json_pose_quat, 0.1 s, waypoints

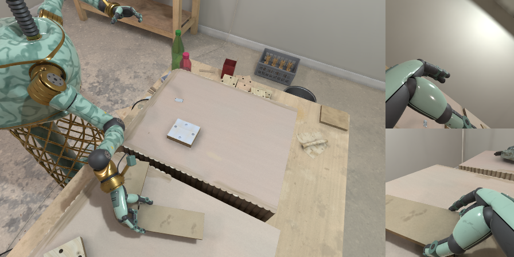R 258 -583 381, 65 -33 -68, -45 -89 1, 44, tips 16 1 105, 13 77 106, 6 38 53. L 352 90 581, -19 -98 3, -97 18 -14, 81, tips 13 10 103, 18 -89 104, 3 -89 105. Camera 278 -789 1039, 25 55 -80, 94 -33 7
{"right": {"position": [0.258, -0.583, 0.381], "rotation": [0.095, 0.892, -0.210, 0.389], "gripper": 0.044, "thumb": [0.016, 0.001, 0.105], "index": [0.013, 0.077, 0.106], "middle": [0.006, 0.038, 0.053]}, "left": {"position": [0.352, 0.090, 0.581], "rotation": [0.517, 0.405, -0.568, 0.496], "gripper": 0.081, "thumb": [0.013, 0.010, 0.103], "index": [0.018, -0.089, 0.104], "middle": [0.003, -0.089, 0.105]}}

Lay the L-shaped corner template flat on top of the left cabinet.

{"right": {"position": [0.329, -0.534, 0.391], "rotation": [0.071, 0.904, -0.156, 0.392], "gripper": 0.029, "thumb": [0.017, 0.035, 0.101], "index": [0.015, 0.044, 0.102], "middle": [0.006, 0.037, 0.053]}, "left": {"position": [0.353, 0.091, 0.580], "rotation": [0.517, 0.405, -0.567, 0.497]}}
